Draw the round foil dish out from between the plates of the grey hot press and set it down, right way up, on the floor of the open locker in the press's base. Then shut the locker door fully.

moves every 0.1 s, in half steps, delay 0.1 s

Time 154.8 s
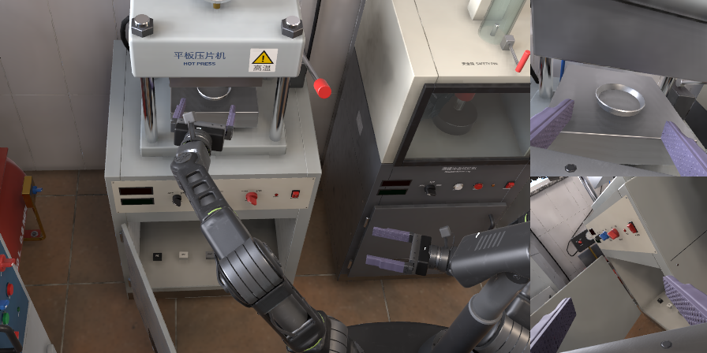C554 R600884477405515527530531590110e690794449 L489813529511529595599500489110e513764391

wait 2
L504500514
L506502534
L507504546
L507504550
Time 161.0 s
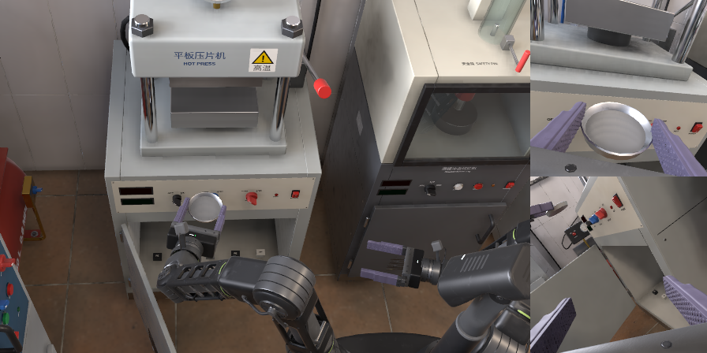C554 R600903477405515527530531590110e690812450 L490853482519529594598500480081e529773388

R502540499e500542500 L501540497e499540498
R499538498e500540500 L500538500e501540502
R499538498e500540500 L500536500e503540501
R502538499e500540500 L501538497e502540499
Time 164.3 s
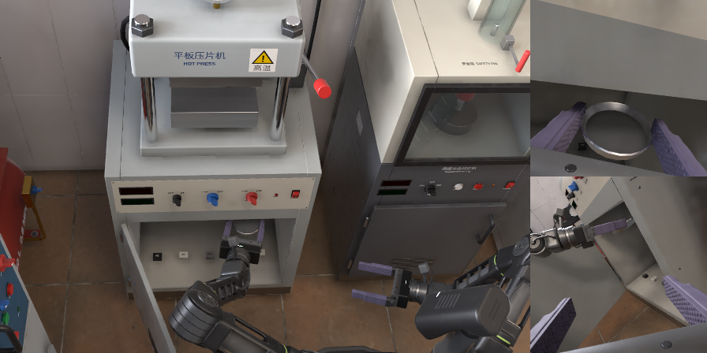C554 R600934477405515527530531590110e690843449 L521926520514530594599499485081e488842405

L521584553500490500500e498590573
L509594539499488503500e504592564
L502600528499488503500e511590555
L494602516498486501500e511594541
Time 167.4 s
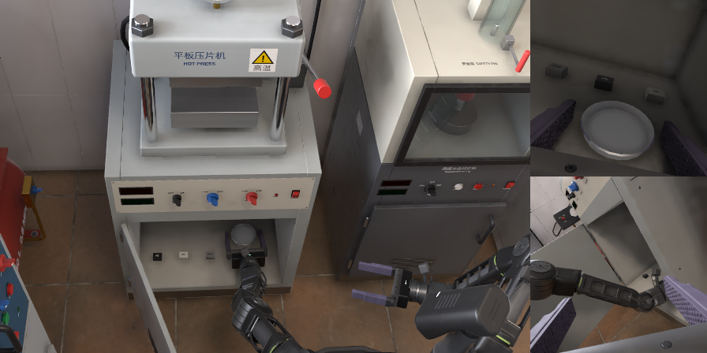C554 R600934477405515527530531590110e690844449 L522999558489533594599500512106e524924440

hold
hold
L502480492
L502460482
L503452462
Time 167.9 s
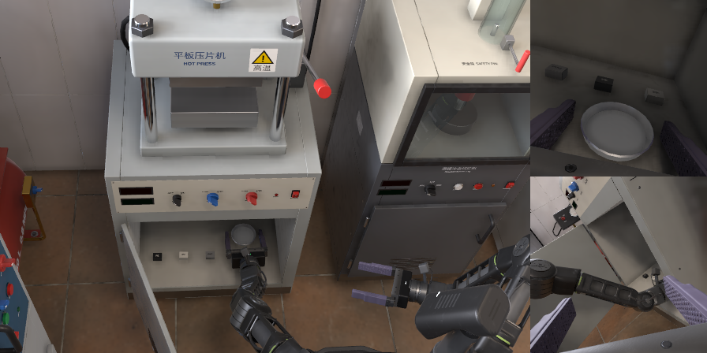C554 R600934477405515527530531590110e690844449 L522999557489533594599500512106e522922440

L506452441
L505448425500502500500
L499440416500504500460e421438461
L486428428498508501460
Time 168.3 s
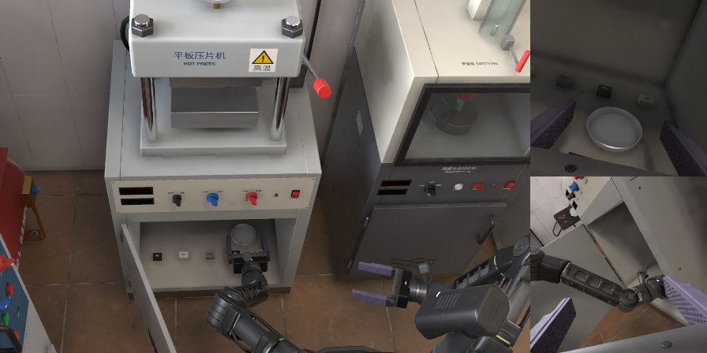C554 R600934477405515527530531590110e690844449 L523999545489533594599500512106e505909437

L474416443497512499460
L466410453494516499500
L461408459496518501460
L458408463496518501460
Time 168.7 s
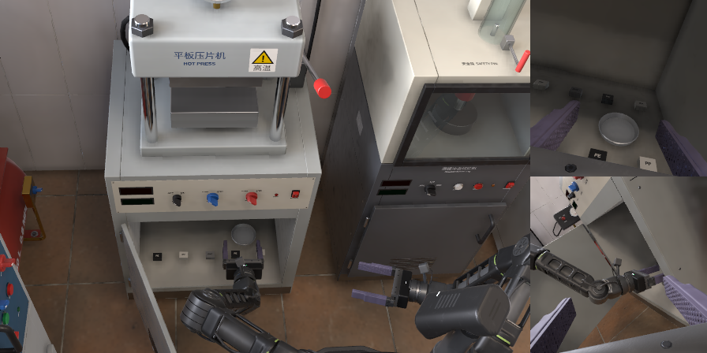C554 R600934477405515527530531590110e690844449 L518982531496536593600500504091e490889428

L459408465493516500460e470396441
L460408462493514500460
L459408457494514499460
L459408453494512499460
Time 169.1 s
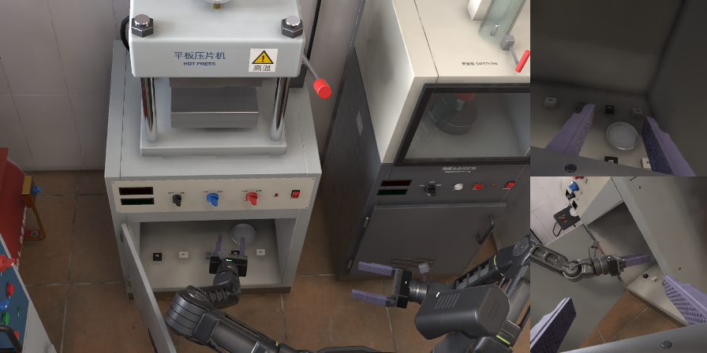C554 R600934477405515527530531590110e690844449 L509962523507541591600500492055e484866415

L461412449494508502460
L462414446494506502463
L461414442493504500500e524418424
L461418437493502500500
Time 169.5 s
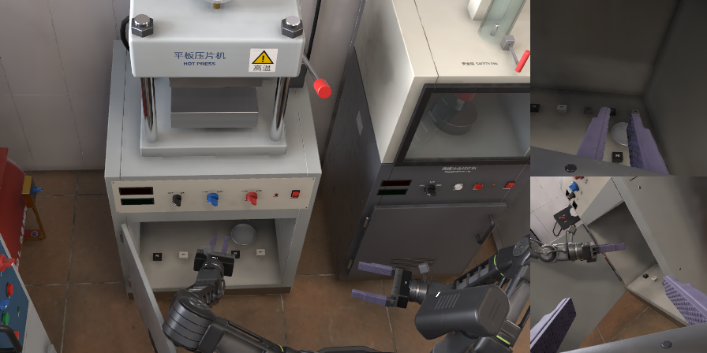C554 R600934477405515527530531590110e690844449 L500943511513545588599500486019e486845400

L462420436493500500500
L463422433491498501500
L465422430491496501500
L465424430493496500500
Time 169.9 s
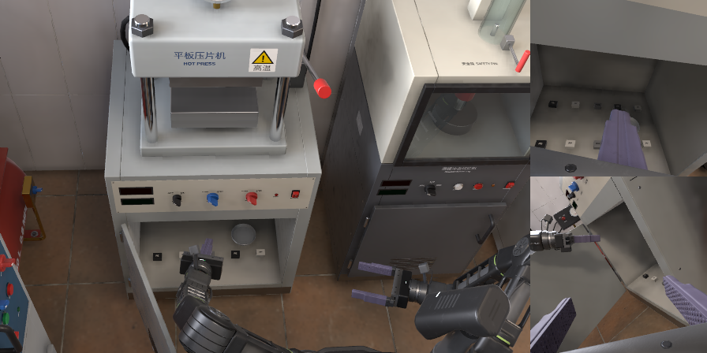C554 R600934477405515527530531590110e690844449 L492925497512551585599500486000e498825387

L462426429493496500500
L457432428493496500500
L447436427493496500500
L435444428494496502500
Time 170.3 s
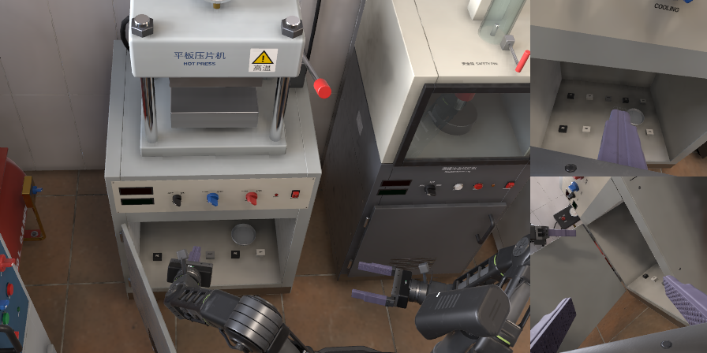C554 R600934477405515527530531590110e690844449 L484910481508556582600500490000e520809386

L429452430496496501500
L421460432496496501500
L415468434
L412476436497498499500
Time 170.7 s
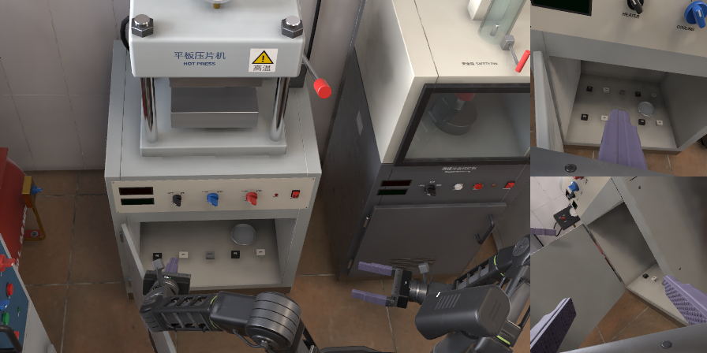C554 R600934477405515527530531590110e690844449 L468899465505560580600500493000e527806387

L414484440497496499500
L421504447498496501500
L433530453
L459558472500498500500
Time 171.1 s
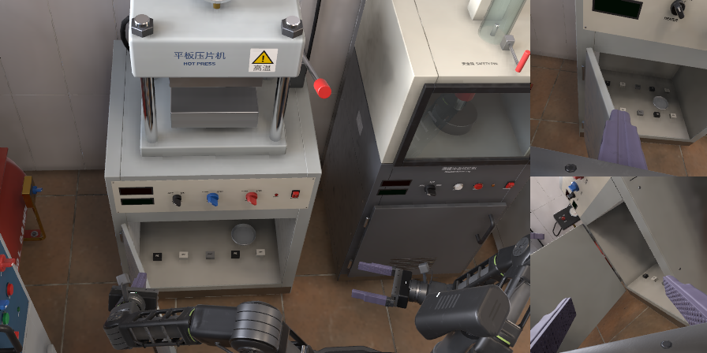C554 R600934477405515527530531590110e690844449 L450897452504561579600500495000e517810383

L485570488
L496560498e469522482
L500540500
L502518499
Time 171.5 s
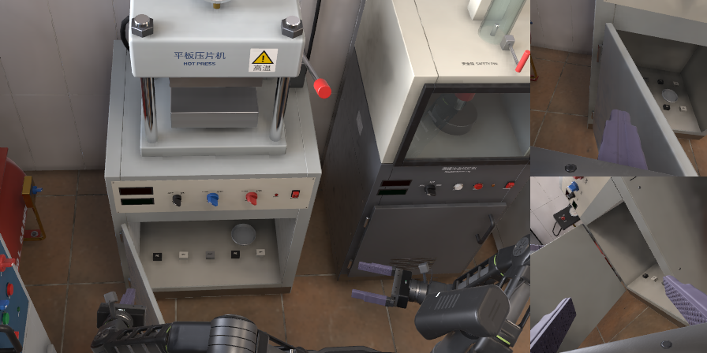C554 R600934477405515527530531590110e690844449 L444910448503561579600500496000e507817379

L503504501
hold
hold
L518498505498500501500
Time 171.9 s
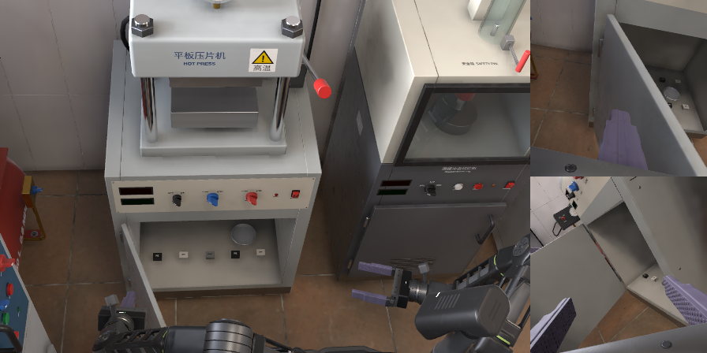C554 R600934477405515527530531590110e690844449 L444913448503561579600500496000e506818378

L538498511
L554498512
L564498513
L585498520
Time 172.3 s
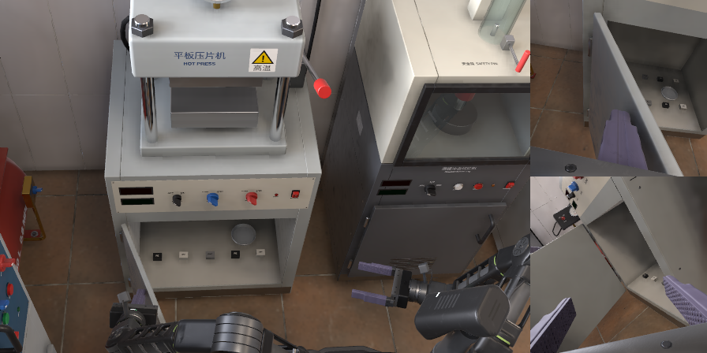C554 R599934477405515527530531590110e690844449 L452913451501562578600501498000e510815380

L599498525500504500500
L597498537
L591498543499504498500
L583498553501504497500
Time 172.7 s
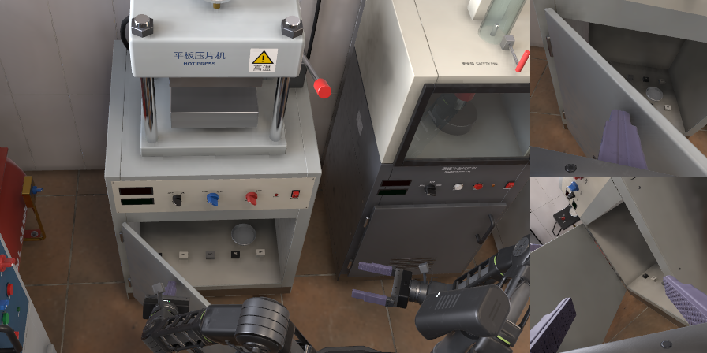C554 R600934477405515527530531590110e690844449 L472913458503562578600501496000e522808385

L577498557502504499500
L570500562500504500500
L559498564e514496510
L550498565e503500508
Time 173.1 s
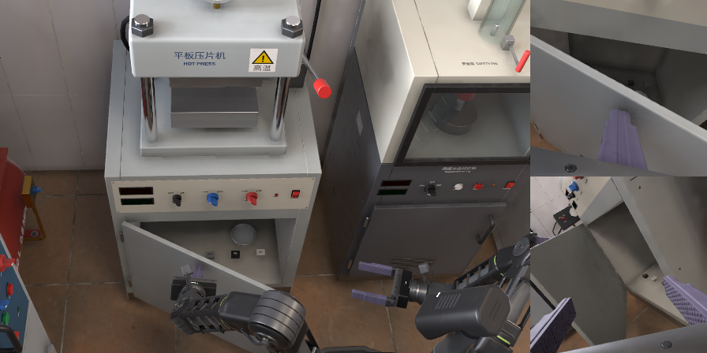C554 R600934477405515527530531590110e690844449 L488913471505562578600500494000e529806387

L542498563500502500500e488504503
L538498561e477508501
L529498558502502499500e471512500
L524498554e466516499
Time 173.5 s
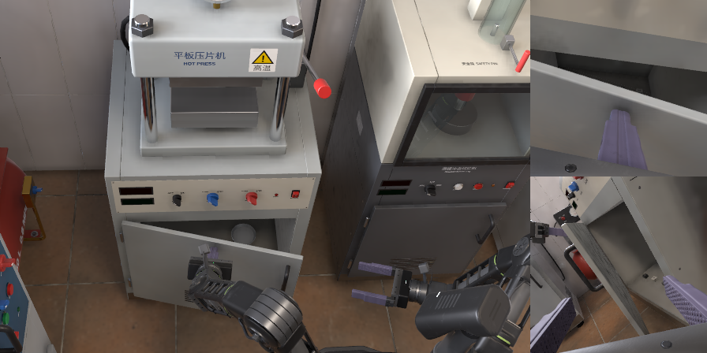C554 R600934477405515527530531590110e690844449 L498913486506562578600500492000e527806388

L522498550e464516500
L517496547e463516503
L513498542501502502500
L509498535
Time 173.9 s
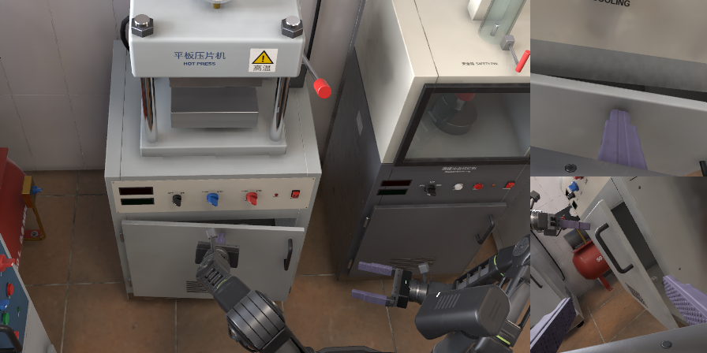C554 R600934477405515527530531590110e690844449 L502913497507562578600500492000e519810388

L508498526500500500500
L504496514
hold
hold
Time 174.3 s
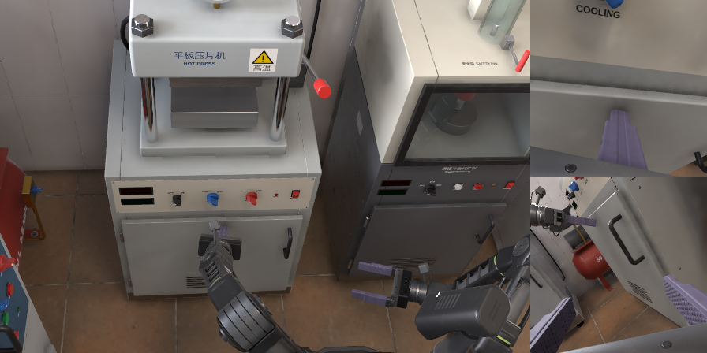C554 R600934477405515527530531590110e690844449 L503913501507562578600500491000e514812389

L494494484500500500540
L491488468500500500540
L491484453500500500540
L488482446500500500540
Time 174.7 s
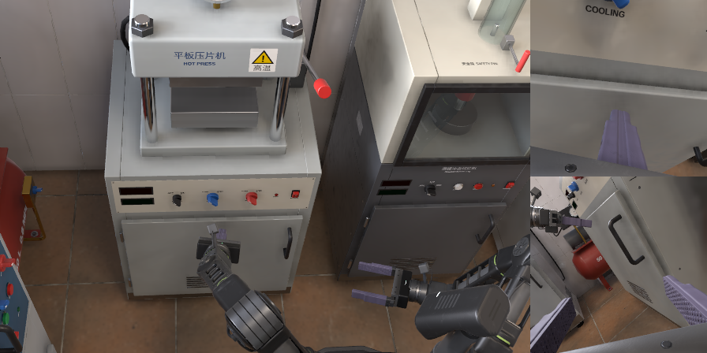C554 R600934477405515527530531590110e690844449 L502912497507562578600500491000e518810389

L487482444500502500540
L487482448502502499540
L489486459502500499540
L493490471500500500540
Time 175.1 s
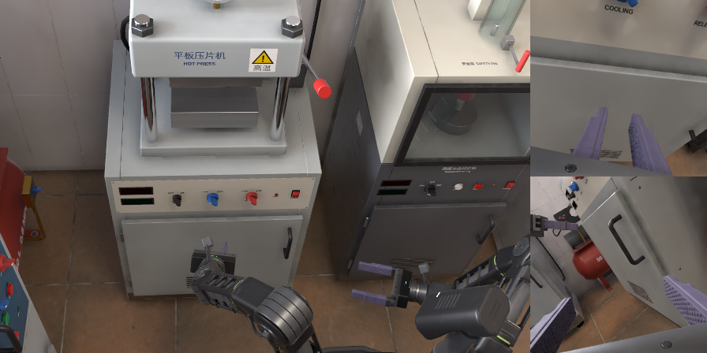C554 R600934477405515527530531590110e690844449 L499908484507562578600500491037e534804389

L494494484500500500540
L498498494500500500540
L502500499500500500540
L500498500500500500540
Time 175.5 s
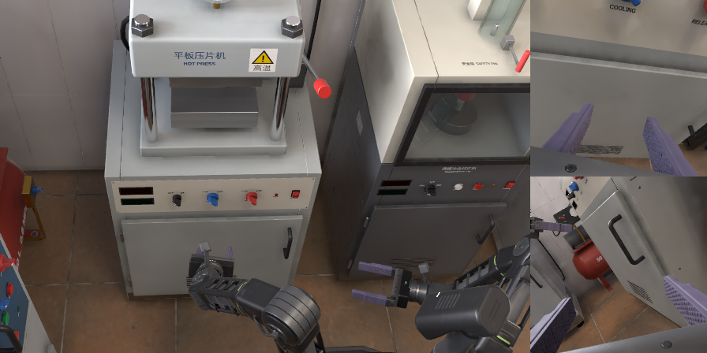C554 R600934477405515527530531590110e690844449 L498907482507562578600500491068e536804389

L500498500500500500537
hold
hold
hold
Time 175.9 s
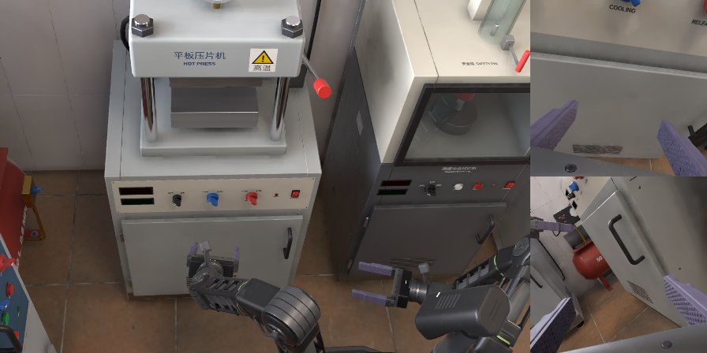C554 R600934477405515527530531590110e690844449 L498907483507562578600500491104e535804389

hold
hold
hold
hold
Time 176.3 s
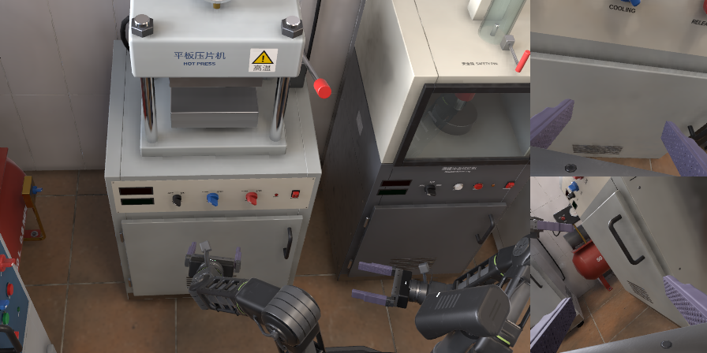C554 R600934477405515527530531590110e690844449 L498907483507562578600500491110e535804389

hold
hold
hold
hold
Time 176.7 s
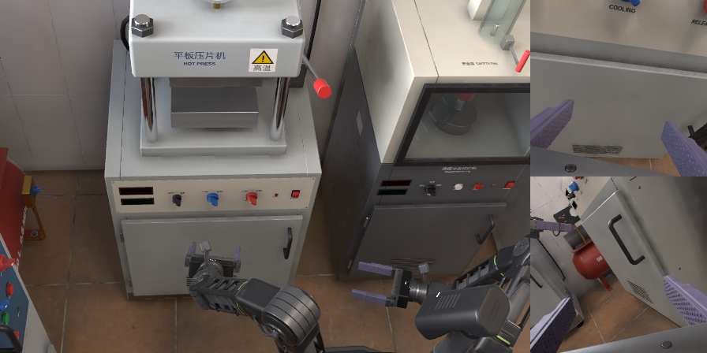C554 R600934477405515527530531590110e690844449 L498907483507562578600500491110e535804389

done
